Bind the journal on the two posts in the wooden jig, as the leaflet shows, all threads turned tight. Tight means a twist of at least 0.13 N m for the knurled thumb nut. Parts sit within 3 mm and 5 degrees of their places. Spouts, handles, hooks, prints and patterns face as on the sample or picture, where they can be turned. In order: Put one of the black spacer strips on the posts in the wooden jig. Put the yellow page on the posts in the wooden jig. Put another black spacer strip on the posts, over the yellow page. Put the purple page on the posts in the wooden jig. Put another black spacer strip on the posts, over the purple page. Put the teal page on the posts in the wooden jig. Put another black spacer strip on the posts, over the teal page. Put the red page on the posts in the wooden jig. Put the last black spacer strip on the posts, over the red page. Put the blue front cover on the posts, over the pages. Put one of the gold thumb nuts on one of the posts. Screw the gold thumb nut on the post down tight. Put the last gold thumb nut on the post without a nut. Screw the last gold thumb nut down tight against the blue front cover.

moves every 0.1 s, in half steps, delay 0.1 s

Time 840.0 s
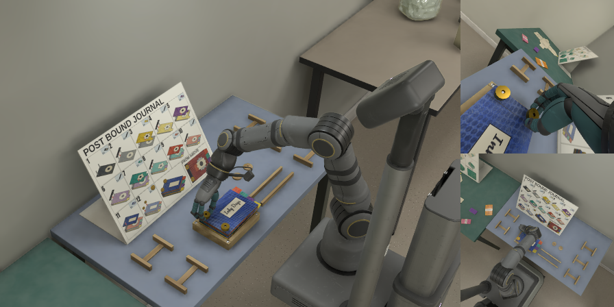C540 R496804540501600500423501437017t513524604i518554605m503553605e570717522

R500500502502592500500
R498500502502570502500
R498500502502558502500
R498500502500554500500
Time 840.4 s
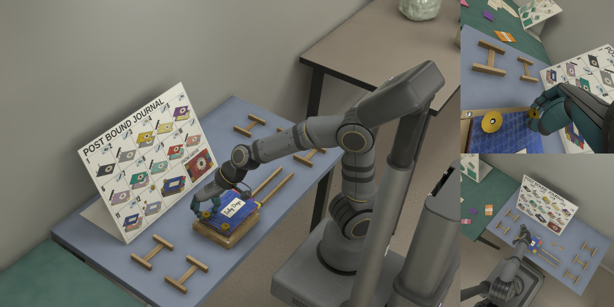C540 R496804540501600500400501492016t512525604i518554605m503554605e583714523

R498500502500552500500
R498500502500552500500
R498500502500552500500
R496500502500552500500t503512497
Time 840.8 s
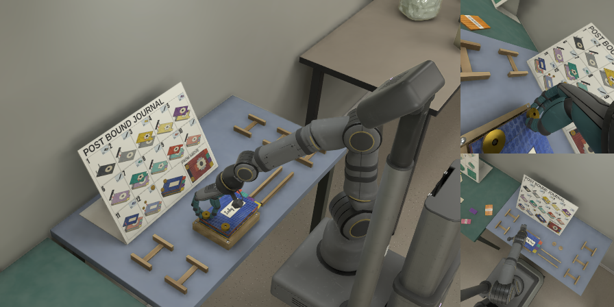C540 R496804540501600500402501520016t512525604i518554605m503554605e586714522

R496500502500552502500
R496500502500568502500
R496500504500594500500
R496498504502614500500
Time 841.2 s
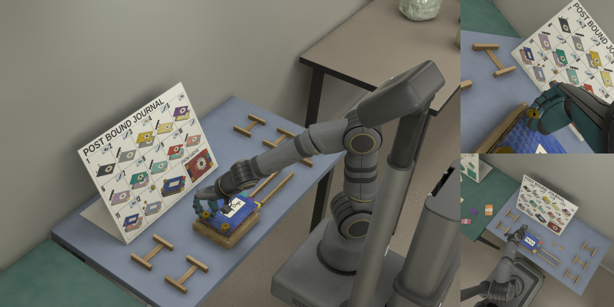C540 R496804539501600499416501554016t513525604i518554605m503554605e584714521

R496500504502624500500
R498500504502628502500
R498500504502628500500e405532469
R500500504502626500500
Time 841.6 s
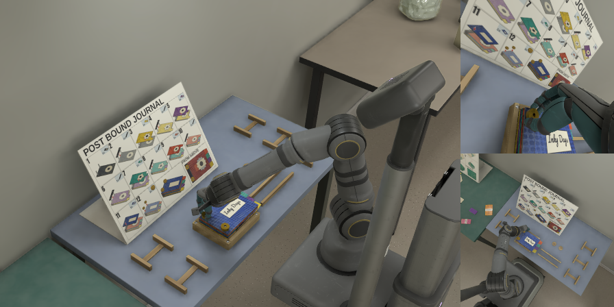C540 R495804540500600500472500596016t513524604i518554605m503553605e572716518

R500500504500622500500
R500500504500606500500t501506498i500497499m500498499
R500500504500580500500t500499500i500501500m500500499
R500500502500540498500m500501500
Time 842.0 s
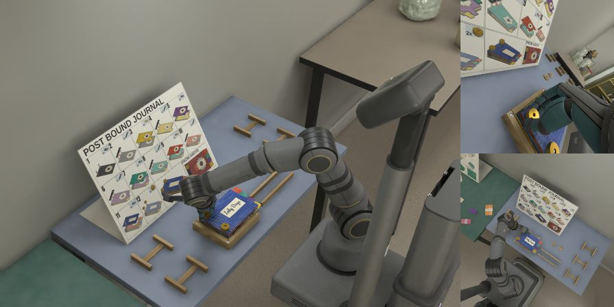C540 R495804540500600500543500590017t513524604i518554605m503554605e557723513

R500498502498500500500t501499500i500502500m500502500
R500498502498458500500t501498500i500502500m500502500
R500498500498420500500t501497500i500504500m500504500
R500498500500394500500t500496500i500504500m500505500
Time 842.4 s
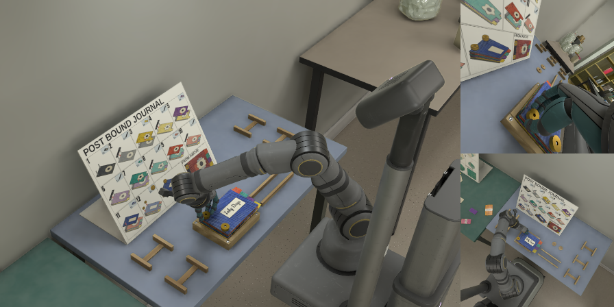C540 R495804540500600500550500586021t513522604i518556605m503556605e555724513

R500498498500380500500t500497500
R502500500500376500500
R502500498500374500500
R502500498498374500500
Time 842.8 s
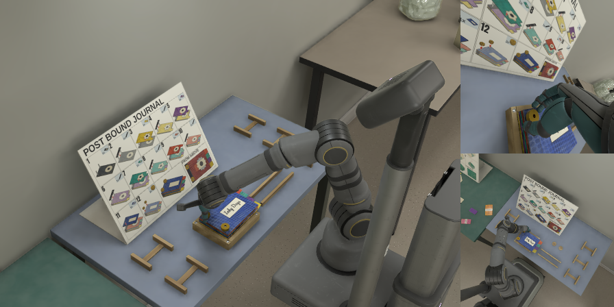C540 R495804540500600500494500600029t513519604i518559605m503560605e569717516

R502500498498374500500
R502498500498390500500
R502498502500416500500
R500498502500436502500
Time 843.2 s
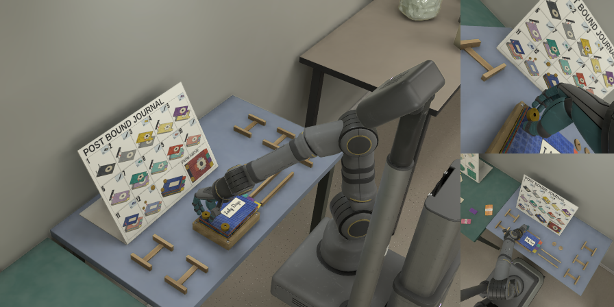C540 R495804539501600499421501562029t513518604i518560605m503561605e583714521

R500498502500446500500
R500500502500448500500
R500500502500448500500
R500500502500448500500
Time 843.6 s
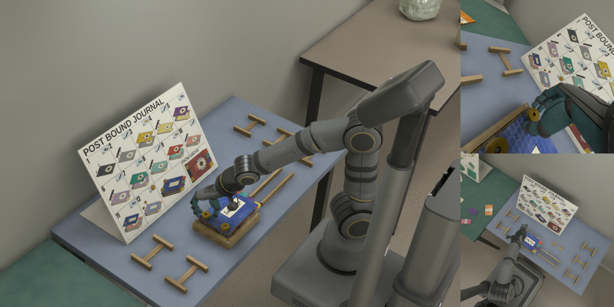C540 R496804539501600500406501533029t513518604i518560605m503561605e586714522

R500498502500446500500
R500498500500446502500
R498498500498442502500
R500498500498424502500
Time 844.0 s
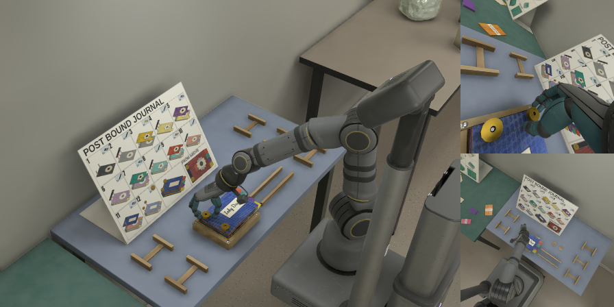C540 R496804540501600500400501498029t513518604i518560605m503561605e584714523

R500498502498400500500e424514487
R500498502500382502500
R498498502500374502500
R500498502498372502500
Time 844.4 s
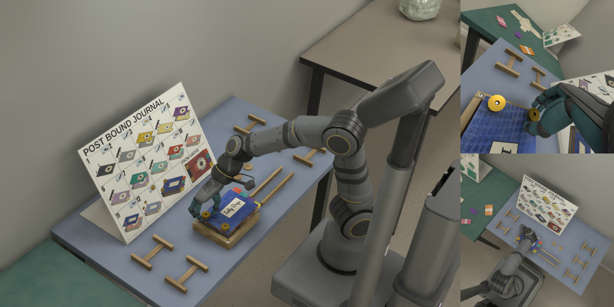C540 R496804540501600500415501447029t513518604i518560605m503561605e573716521

R502500502498372500500e396552509
R502500504498374500500
R502500502498374498500
R502500502498378498500
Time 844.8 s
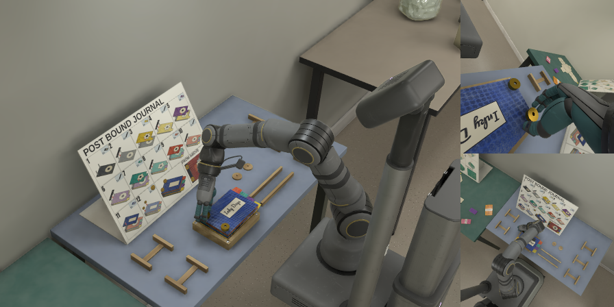C540 R496804540500600501477501403029t513518604i518560605m503561605e555724522

R502500502498382498500t500503500i500498500m501498500e442550504
R500500504498406500500t500506500i500496500m501495500
R500500502498432500500i500496500
R500500502500462500500t500505500i500496500m500495500
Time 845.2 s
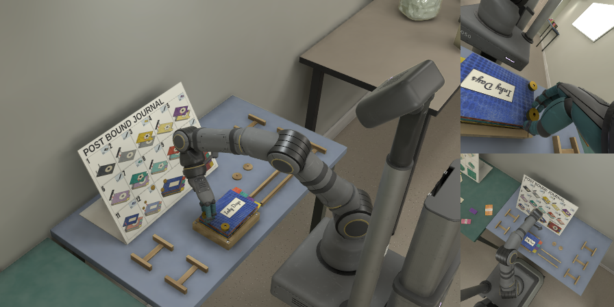C540 R496804540500600500546500411025t513521604i518558605m504559605e544733524

R502498502500482500500t500504500i500496500m500495500
Rt500499500i500499500m500498500
Rt500504498i500498499
Rt500510497i499495498m500498499
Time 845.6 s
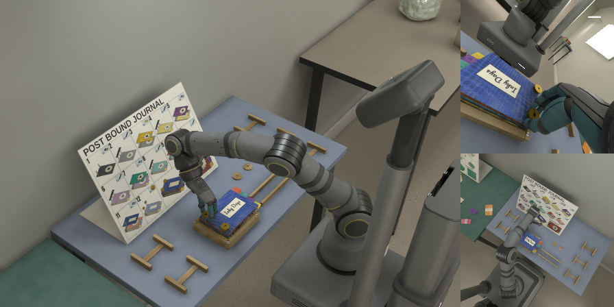C540 R496804540500600500560500420019t513523605i518555606m504555606e543735523

R500500502500502500500t501514496i499492498m500497498
R500500500500514500500
R500500500500530500500t500508498i500495499
R502500500500562500500
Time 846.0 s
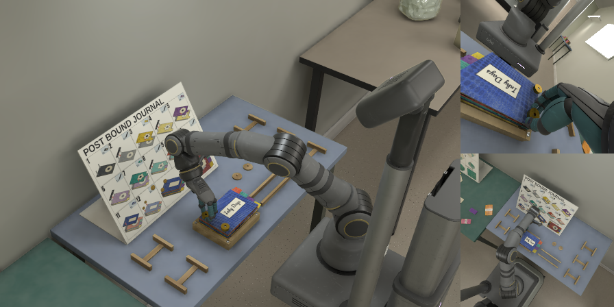C540 R496804540500600500560500420017t513525604i517554605m504555605e543735524

R502500500500590500500m500497499
R502500500500612500500
R500500498500622500500
R500500500500624500500
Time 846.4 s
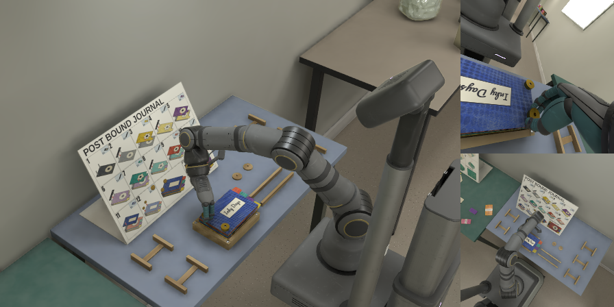C540 R496804540500600500524500403017t513525604i518554605m504555605e548729524

R498500500500626500500t500510497i500494498m500496499
R498500500500626500500t501512497i500493498
R498500500502626500500
R498500500502626500500
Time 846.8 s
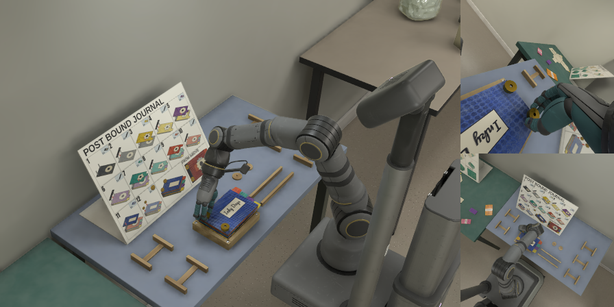C540 R496804540500600500442500418016t513525604i518553605m503554605e563720522

R498500502502622500500i499494498
R498500502500602500500t501512496
R498500504500578502500
R498500504500562502500
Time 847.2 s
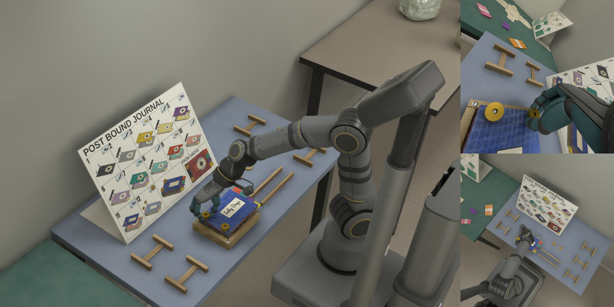C540 R496804539501600500403501477016t513526604i518554605m503555605e580714522

R498500504500554502500
R498500502500552500500
R498500502500552500500
R498500502500552500500
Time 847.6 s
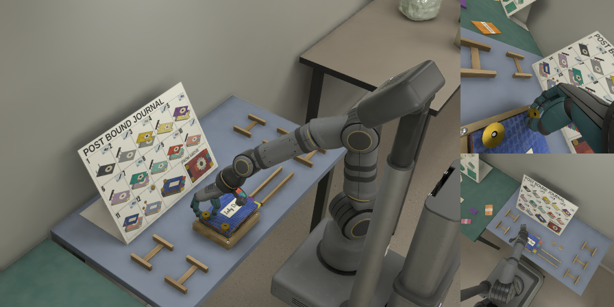C540 R496804539501600500401501512016t513526604i518554605m503555605e585714523

R498500504500552500500t500507498i499495499m500497499
R498500504500554500500
R498500504502560500500t501508498m500496499
R498500506502580500500
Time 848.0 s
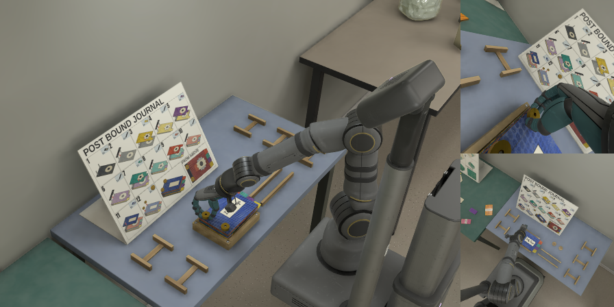C540 R495804539501600499409501542017t512525604i518554605m503555605e585714522

R496498506502604502500
R496498506502620502500t501510497i500494498
R498498504502626502500t501512497i500494498
R498500504500628502500t501513496
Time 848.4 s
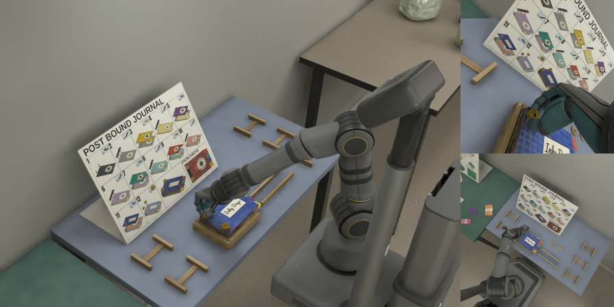C540 R495804540501600500438501579017t513525604i517553605m503554605e578715519

R500500504500628500500t502514496i500494498m501496498
R500500502500624500500m501495498e409544475
R500500502500614500500t502509498i499496499m500497499
R500498500500590500500t500503500i500499500m500499500
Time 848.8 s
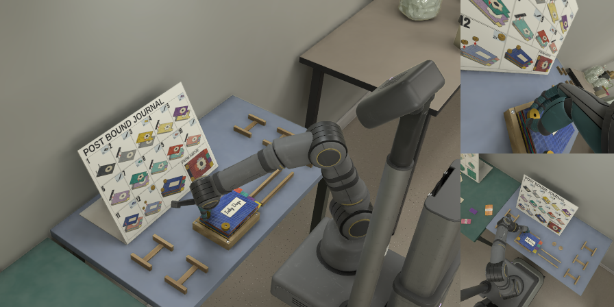C540 R495804540500600500520500598016t512525604i518553605m504554605e562720515

R500498500500560500500t500499500i500501500m499500500
R500498500500518500500t500498500i500501500m500501500
R500498502500480500500t500498500i500502500m500502500
R500498502498436500500t500497500i500502500m500502500
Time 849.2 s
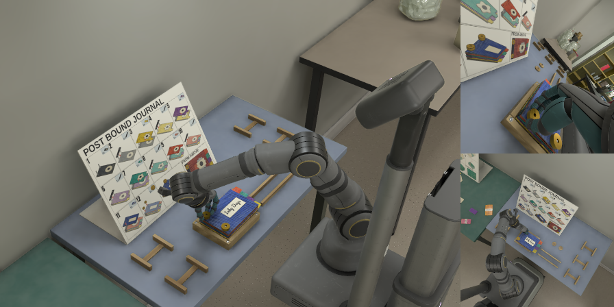C540 R495804540500600500558500582019t511523604i518554605m503556606e554726513

R502498502498406500500t500496500i500503500m500503500
R502498500500386500500m500503500
R502498498500378500500
R500500498500374500500t501499500i500502500
